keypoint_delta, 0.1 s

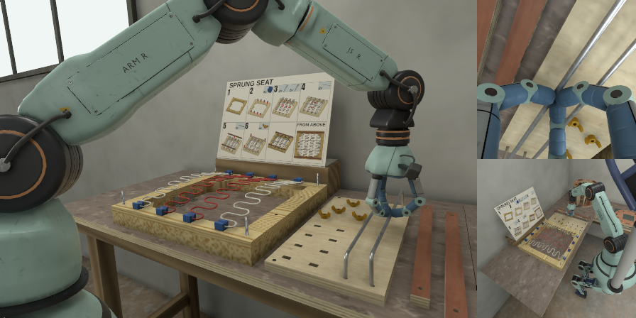R 300 239 582, 0 100 0, -82 0 57, 0, tips 0 -11 132, 6 5 132, -5 4 132. Base. Camera 283, -1 18 98, 100 4 0

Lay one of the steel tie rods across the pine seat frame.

R500472500508499495492499505t500516488i481487479m520487478 B500500500
